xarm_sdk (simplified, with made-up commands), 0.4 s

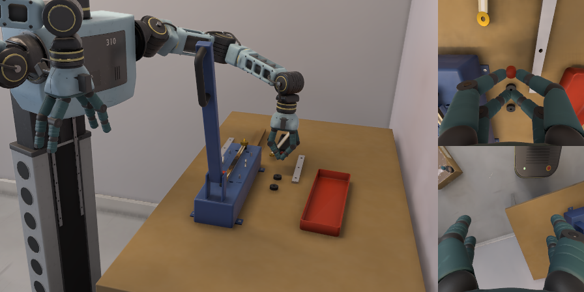R 329 -261 305, 0 0 -100, 0 100 0, 112, tips 19 -66 131, 19 66 131, -19 66 131, -19 -66 131. L 447 414 65, 2 -7 -100, 94 33 -1, 10, tips 19 13 130, 19 -13 131, -19 -5 131, -19 6 131. Base. Camera 1034 -813 640, -51 77 -38, 82 57 3
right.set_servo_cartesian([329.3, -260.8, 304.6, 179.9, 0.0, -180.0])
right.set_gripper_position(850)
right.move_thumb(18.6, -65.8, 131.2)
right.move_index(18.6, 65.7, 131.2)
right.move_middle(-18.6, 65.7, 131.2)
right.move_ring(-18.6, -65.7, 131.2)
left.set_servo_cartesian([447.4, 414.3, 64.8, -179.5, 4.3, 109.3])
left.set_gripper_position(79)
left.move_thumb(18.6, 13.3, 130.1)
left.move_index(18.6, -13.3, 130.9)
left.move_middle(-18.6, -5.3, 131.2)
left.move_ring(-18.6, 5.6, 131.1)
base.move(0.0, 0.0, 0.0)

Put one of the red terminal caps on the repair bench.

right.set_servo_cartesian([329.0, -260.9, 304.6, 179.9, -0.1, -180.0])
left.set_servo_cartesian([448.1, 415.5, 16.7, -180.2, 4.0, 109.2])
left.set_gripper_position(0)
left.move_thumb(18.6, 6.3, 128.2)
left.move_index(18.6, 0.5, 125.2)
left.move_middle(-18.6, 9.2, 123.7)
left.move_ring(-18.6, -9.0, 123.6)
